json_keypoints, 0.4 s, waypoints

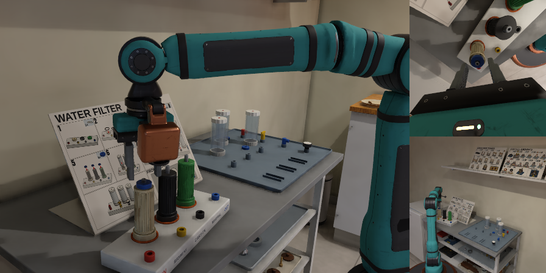R 488 407 184, 0 0 -100, -50 -87 0, 45. Camera 10 891 461, 54 -79 -28, -82 -57 4
{"arm": {"points": [488.2, 407.1, 303.7, 504.4, 435.2, 183.6, 471.6, 378.6, 183.8]}}

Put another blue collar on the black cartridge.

{"arm": {"points": [516.0, 326.9, 358.4, 536.2, 352.6, 238.4, 496.1, 301.1, 238.4]}}
